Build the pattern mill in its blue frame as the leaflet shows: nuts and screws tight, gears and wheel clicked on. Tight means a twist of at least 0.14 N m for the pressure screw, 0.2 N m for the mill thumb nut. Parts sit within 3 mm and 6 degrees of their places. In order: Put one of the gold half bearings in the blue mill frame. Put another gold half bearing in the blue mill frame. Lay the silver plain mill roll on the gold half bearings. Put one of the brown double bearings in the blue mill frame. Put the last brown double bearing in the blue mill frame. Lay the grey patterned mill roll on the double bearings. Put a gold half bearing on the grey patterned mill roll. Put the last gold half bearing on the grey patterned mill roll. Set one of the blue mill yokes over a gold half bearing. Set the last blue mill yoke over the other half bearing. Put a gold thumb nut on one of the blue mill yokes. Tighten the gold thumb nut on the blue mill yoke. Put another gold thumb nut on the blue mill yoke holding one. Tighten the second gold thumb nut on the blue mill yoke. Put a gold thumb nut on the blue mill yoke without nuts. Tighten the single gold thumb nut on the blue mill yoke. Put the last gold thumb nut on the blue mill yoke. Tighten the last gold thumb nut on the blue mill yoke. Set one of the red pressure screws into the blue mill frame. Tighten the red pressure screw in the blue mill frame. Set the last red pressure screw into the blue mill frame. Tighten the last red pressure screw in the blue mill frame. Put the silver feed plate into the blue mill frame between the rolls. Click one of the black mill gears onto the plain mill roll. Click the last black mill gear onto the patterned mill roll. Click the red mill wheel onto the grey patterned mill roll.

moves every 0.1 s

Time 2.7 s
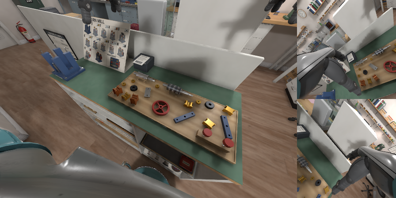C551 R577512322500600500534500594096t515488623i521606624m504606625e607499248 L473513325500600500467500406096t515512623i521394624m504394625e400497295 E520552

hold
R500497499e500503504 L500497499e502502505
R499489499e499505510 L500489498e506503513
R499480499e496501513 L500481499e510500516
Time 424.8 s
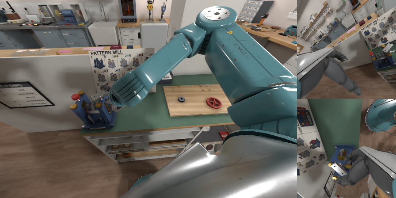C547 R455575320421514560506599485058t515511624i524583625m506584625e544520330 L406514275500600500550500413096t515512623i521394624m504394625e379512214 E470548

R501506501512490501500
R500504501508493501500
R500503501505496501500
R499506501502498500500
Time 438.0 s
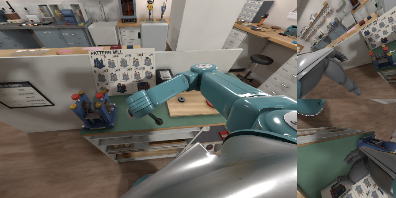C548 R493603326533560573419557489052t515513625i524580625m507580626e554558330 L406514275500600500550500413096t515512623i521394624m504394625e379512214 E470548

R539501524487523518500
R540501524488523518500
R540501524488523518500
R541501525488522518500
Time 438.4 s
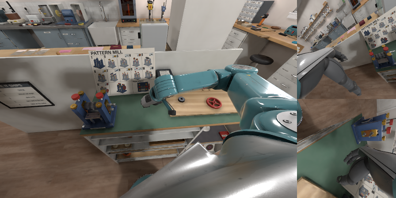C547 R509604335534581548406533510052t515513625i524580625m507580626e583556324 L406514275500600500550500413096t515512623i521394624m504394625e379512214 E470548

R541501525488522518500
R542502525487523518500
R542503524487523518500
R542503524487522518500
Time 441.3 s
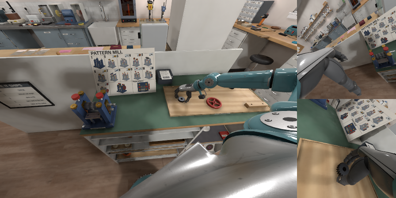C547 R556624361499600500423499564052t515513625i524580625m507580626e616540299 L406514275500600500550500413096t515512623i521394624m504394625e379512214 E470548

hold
hold
Rt500506500i500495500m500494500
Rt500512500i500489500m500488500
Rt500512500i500488500m500487500
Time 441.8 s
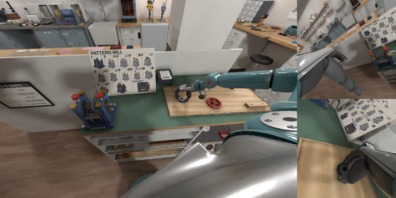C547 R556624361500600500423500564038t515519625i524572625m507572626e616540299 L406514275500600500550500413096t515512623i521394624m504394625e379512214 E470548

Rt500508500i500488500m500487500
Rt501508498i500497499m500495498
Rt502526493i499491497m499489495
Rt504542484i497484494m499482491
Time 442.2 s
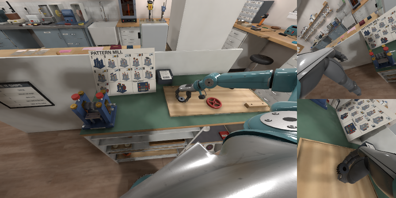C547 R556624361499600500423499564034t515521625i524570625m506570626e616540299 L406514275500600500550500413096t515512623i521394624m504394625e379512214 E470548

R500501500t505545481i497480493m499479490
Rt505545481i497478493m499477490
hold
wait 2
R500491500
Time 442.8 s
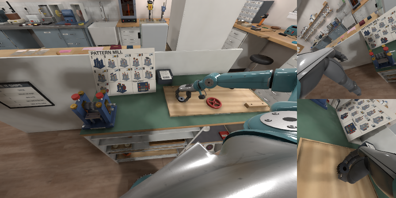C547 R556624361500600500423500564033t515522625i524569625m506570625e616540299 L406514275500600500550500413096t515512623i521394624m504394625e379512214 E470548

R499479500
R497462500499502501500
R492452498496504504500
R481456495490509511500
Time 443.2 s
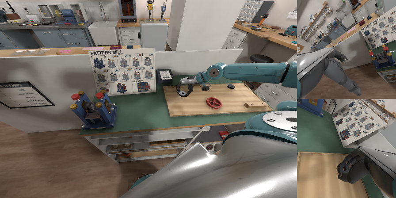C547 R553608360495600496426499567033t515522625i524570625m506570625e618536295 L406514275500600500550500413096t515512623i521394624m504394625e379512214 E470548

R469470491485513517500
R461486488482516520500
R456497487481517521500
R455503486481517521500
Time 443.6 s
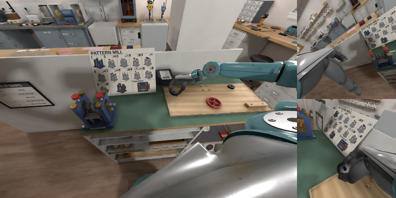C547 R536602354464590476444500583033t515522625i524570625m506570625e616537297 L406514275500600500550500413096t515512623i521394624m504394625e379512214 E470548

R455506485481517520500
R455506484481517520500
R456506484482516520500
R463505487485514517500
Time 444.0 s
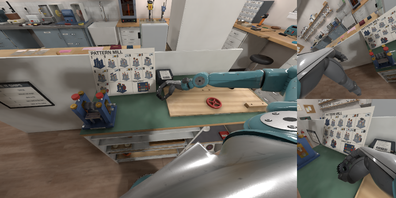C547 R516604347435568467463510592033t515522625i524569625m506570625e613543302 L406514275500600500550500413096t515512623i521394624m504394625e379512214 E470548

R470504489488512514500
R474504491489510512500
R474504490489509512500
R474503490490509511500
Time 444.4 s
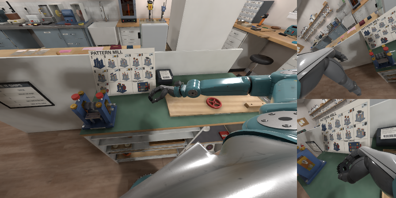C547 R504605343420550468474519595033t515522625i524569625m505570625e610549305 L406514275500600500550500413096t515512623i521394624m504394625e379512214 E470548

R475503490490509511500
R475503491489510511500
R468504488487512514500
R460506485484515518500e479570478
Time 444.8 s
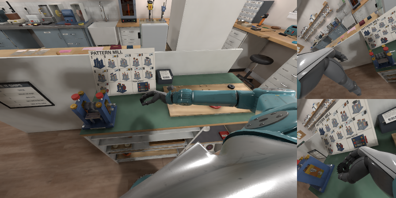C548 R491606338408529474484532593033t515522625i524569625m505570625e606565303 L406514275500600500550500413096t515512623i521394624m504394625e379512214 E470548

R459507486484516518500
R463505487485514516500
R472504490489511512500
R481504493493508508500
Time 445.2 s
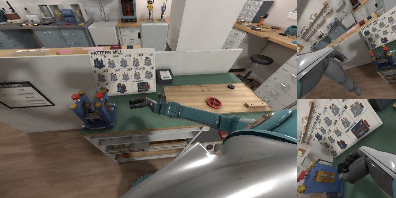C547 R477607334401505488492547588033t515522625i524570625m505570625e594592291 L406514275500600500550500413096t515512623i521394624m504394625e379512214 E470548

R489503496495505505500
R491502497497502504500
R479504495499501502500
R462508492
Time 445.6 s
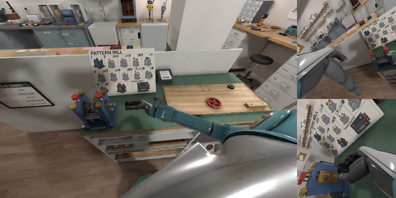C547 R469609332400500492493550586033t515522625i524570625m505570625e587599286 L406514275500600500550500413096t515512623i521394624m504394625e379512214 E470548

R459509492e461520497
R468508494t504544480i497477492
R481506497
R489504498
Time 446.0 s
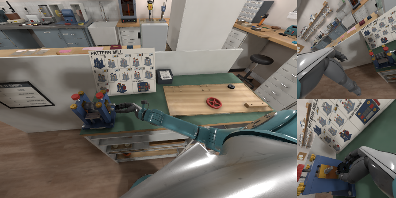C547 R458612330400500492493550586033t514522624i525569625m506570626e574606284 L406514275500600500550500413096t515512623i521394624m504394625e379512214 E470548

R494502500
hold
R500500500
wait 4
R499499500498500500500t507543481i495477492
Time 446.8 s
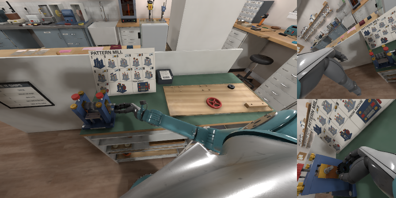C547 R457612330400500492493550586032t513523624i525569625m506570626e572606284 L406514275500600500550500413096t515512623i521394624m504394625e379512214 E470548

R498499499495501500500
R496499499494502500500
R495500499496501500500
R494499499
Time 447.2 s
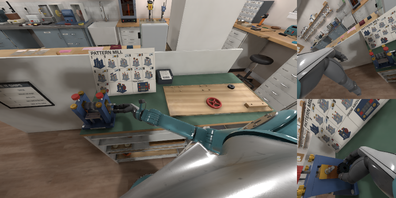C547 R455612330400500493494555583033t515522624i523570625m505570626e570607284 L406514275500600500550500413096t515512623i521394624m504394625e379512214 E470548

R495500500
R495500500
R494499499
R494499499
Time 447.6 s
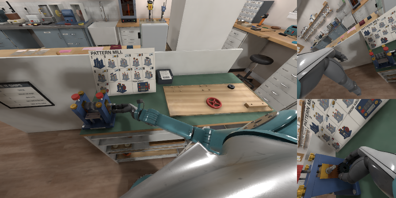C547 R453612330400500493494555583033t515522624i523570625m505570626e568607284 L406514275500600500550500413096t515512623i521394624m504394625e379512214 E470548

R494500499
R494500499
R495500499
R496500500
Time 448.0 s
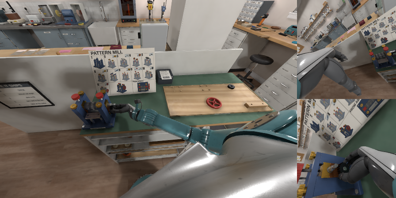C547 R451612330400500493494555583033t515522624i523570625m505570626e566608284 L406514275500600500550500413096t515512623i521394624m504394625e379512214 E470548

hold
hold
hold
R496499499
R494499499
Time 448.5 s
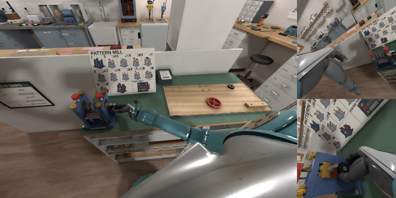C547 R450612330400500493494555583033t515522624i523570625m505570626e565608284 L406514275500600500550500413096t515512623i521394624m504394625e379512214 E470548

R492499499
R490499499
R489499499
R488499498i498478493
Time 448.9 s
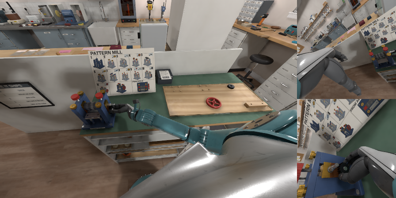C547 R449612330400500493494555583033t515522624i523569625m505569625e563608284 L406514275500600500550500413096t515512623i521394624m504394625e378512214 E470548

R489499498
hold
hold
R493499498
R496499499
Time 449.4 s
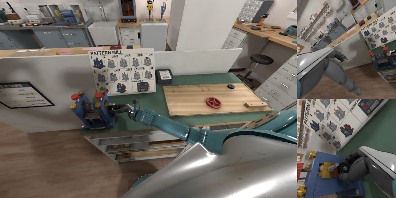C547 R449612330400500493495555583033t515522624i523569625m505569625e563608284 L406514275500600500550500413096t515512623i521394624m504394625e378512214 E470548

R499499499
R501499499e504499503
R502499499e504498503
R503499499
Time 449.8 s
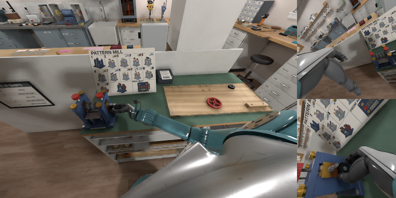C548 R450612330400500493494555583033t515522624i524570625m505570625e565608284 L406514275500600500550500413096t515512623i521394624m504394625e379512213 E470548

hold
hold
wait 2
R500500500500500500500
hold
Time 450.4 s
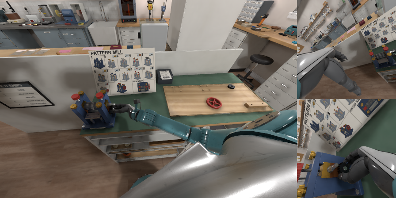C547 R450612330400500493495555583033t515522624i524570625m505570625e565608284 L406514275500600500550500413096t515512623i521394624m504394625e379512214 E470548

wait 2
R501500500t502528492i499486497m500486495
R502499500t500505499i500498499m500497499
R503499500t500499500i500501500m500501500
Rt500499500i499501500m500501500
R502500500500500501500t500499500i499501500m500501500
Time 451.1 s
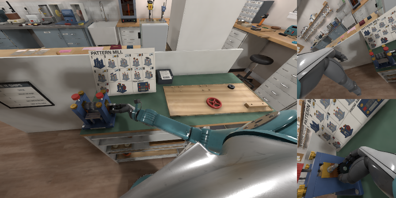C547 R451612330400500493495555583038t515520624i524572626m505572626e566608284 L406514275500600500550500413096t515512623i521394624m504394625e379512214 E470548

R501500500t500498500i500502500m500501500
Rt500493499i500507499m501506499
Rt500492500i500511500m501511499
Rt500495500i500507500m501508499
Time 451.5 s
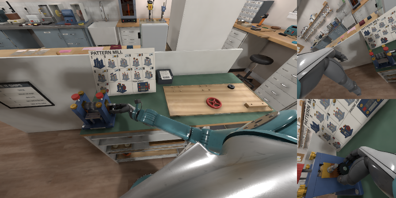C547 R451612330400499493494555583050t515514624i524579625m505579625e566608284 L406514275500600500550500413096t515512623i521394624m504394625e379512214 E470548

Ri500501500m501502500
Rt500501500
hold
Rm500499500
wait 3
R509500501
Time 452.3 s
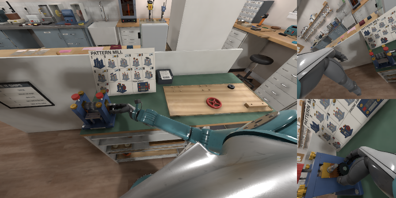C547 R451612330400499493494555583053t515513624i524580625m506581625e566608284 L406514275500600500550500413096t515512623i521394624m504394625e379512214 E470548

R519499501
R531496502
R539491503
R540483504
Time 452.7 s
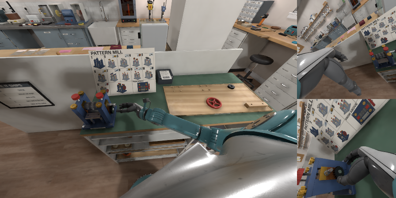C547 R463610331400500494494555583052t515513624i524580625m506581625e578604284 L406514275500600500550500413096t515512623i521394624m504394625e379512214 E470548

R535477503e537478510
R526478502e529480510
R517484501e519485506
R509491501e509493502
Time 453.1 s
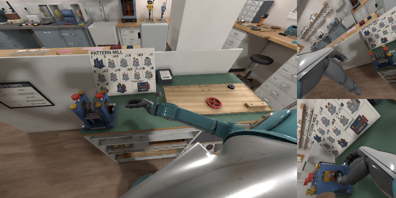C547 R474602332400500494495555583052t515513624i524580625m506581625e590597287 L406514275500600500550500413096t515512623i521394624m504394625e379512214 E470548

hold
hold
hold
B500499500
B496491500
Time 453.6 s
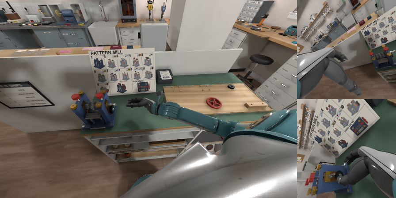C547 R475601332400500493494555583052t515513624i524580625m506581625e591596287 L406514275500600500550500413096t515512623i521394624m504394625e379512214 E470548

B490477500
B485465500
B484462500
B487469500
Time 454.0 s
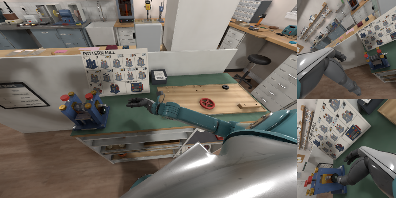C548 R475601332400499494494555583052t515513624i524580625m506581625e590596287 L406514275500600500550500413096t515512623i521394624m504394625e378512214 E470548

B493483500
hold
hold
hold
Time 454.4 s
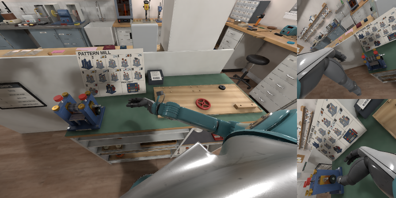C547 R475601332400500493494555583052t515513624i524580625m506581625e591596287 L406514275500600500550500413096t515512623i521394624m504394625e379512214 E470548

hold
hold
hold
R513501507
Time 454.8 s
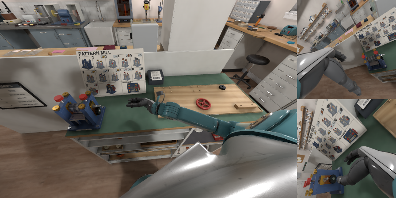C547 R475601332400499493494555583052t515513624i524580625m506581625e591596287 L406514275500600500550500413096t515512623i521394624m504394625e379512214 E470548

R529501516
R546502524
R556503529
R560503531
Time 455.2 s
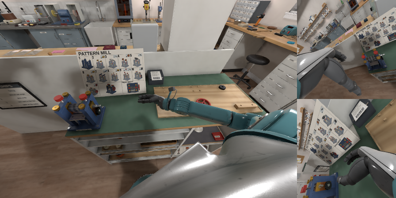C547 R492602341400500494494555583052t515513624i524580625m506581625e605582290 L406514275500600500550500413096t515512623i521394624m504394625e379512214 E470548

R561502532
R562502530
R564503528e516446509
R564503525e509452509
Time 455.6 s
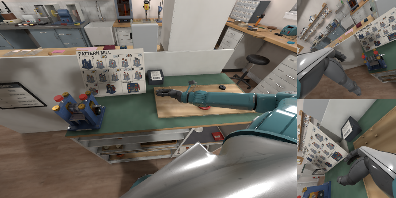C547 R519603354400500494495555583052t515513624i524580625m506581625e616557294 L406514275500600500550500413096t515512623i521394624m504394625e379512214 E470548

R561503521499499500500e498446520
R549502517499500497500e484438533
R538500515500501493500e479446531
R532500513501501490500e482461519
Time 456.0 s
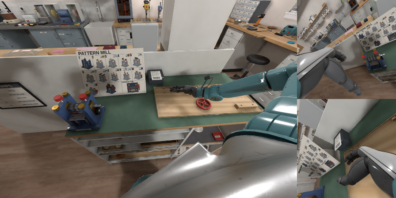C548 R540604361400504494497556583052t515513624i524580625m506581625e611534305 L406514275500600500550500413096t515512623i521394624m504394625e379512214 E470548

R533500511500501489500e487469510
R543500514499502481500
R552499519499503472500
R557497521500503467500
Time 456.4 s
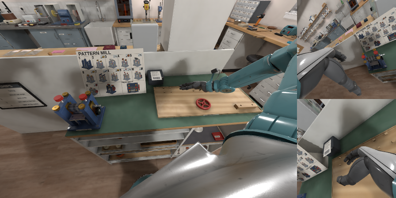C548 R558605368405531496514555582052t515513624i524580625m506581625e603519309 L406514275500600500550500413096t515512623i521394624m504394625e379512214 E470548

R558498521500503467500
R557499521499503467500
R557500521499503466500
R556500520499503466500
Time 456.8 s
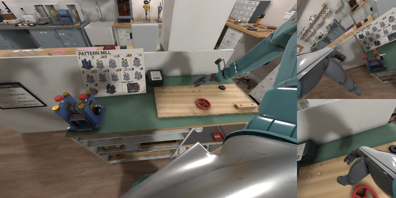C547 R582605377429571499541542581052t515513624i524580625m506581625e592507314 L406514275500600500550500413096t515512623i521394624m504394625e379512214 E470548

R556501520499503466500
R557501518499503466500
R556502517499503466500
R549502513499503470500
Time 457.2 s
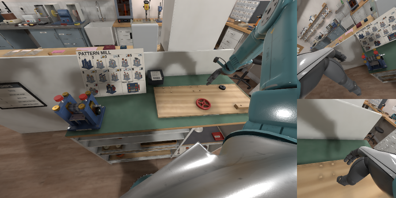C547 R607606385470595500559519578052t515513624i524580625m506581625e579507321 L406514275500600500550500413096t515512623i521394624m504394625e379512214 E470548

R540503510499502475500
R530502506500502482500
R520502503500501488500
R514501502500501493500
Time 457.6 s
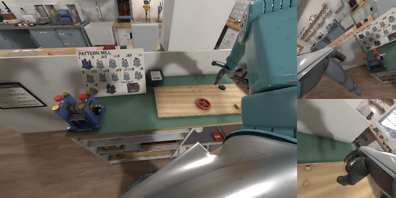C547 R621606388496600500564502577052t515513624i524580625m506581625e573513325 L406514275500600500550500413096t515512623i521394624m504394625e379512214 E470548

R515502502500500496500
R531504506
R547508508
R544512507
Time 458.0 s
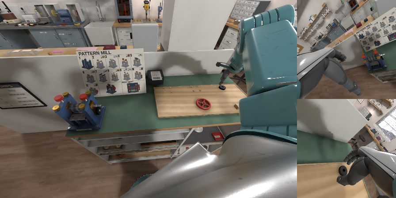C547 R634608390500600500564500577052t515513624i524580625m506581625e578522327 L406514275500600500550500413096t515512623i521394624m504394625e379512214 E470548

R529514505
R513513502e515518496
R505510501e512508495
R502505501e507503497
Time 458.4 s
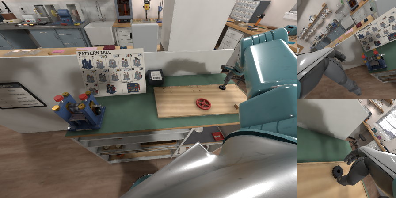C547 R641613391500600500564500577052t515513624i524580625m506581625e585531325 L406514275500600500550500413096t515512623i521394624m504394625e379512214 E470548

Re503500498
hold
hold
hold
hold
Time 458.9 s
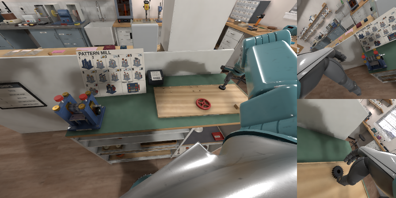C547 R642614392500600500564500577052t515513624i524580625m506581625e585531325 L406514275500600500550500413096t515512623i521394624m504394625e379512214 E470548

R500509500
R500514500e513507494
Re510504495
R500502500
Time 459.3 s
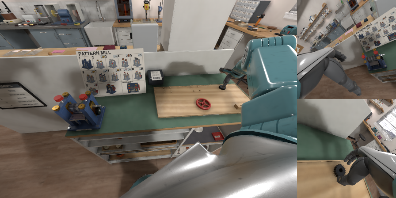C547 R642618391500600500564500577052t515513624i524580625m506581625e589533323 L406514275500600500550500413096t515512623i521394624m504394625e379512214 E470548

hold
hold
hold
Rt500506500i500494500m500495500
Rt500511500i500489500m500489500
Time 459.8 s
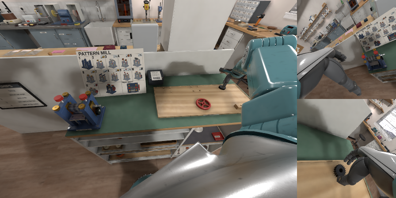C547 R641618391500600500564500577050t515515624i524579625m506579625e589533323 L406514275500600500550500413096t515512623i521394624m504394625e379512214 E470548

Rt500512500i500488500m500488500
Rt500511500i500488500m500488500
Rt500510500i500490500m500490500
Rt500503500i500495500m500495500
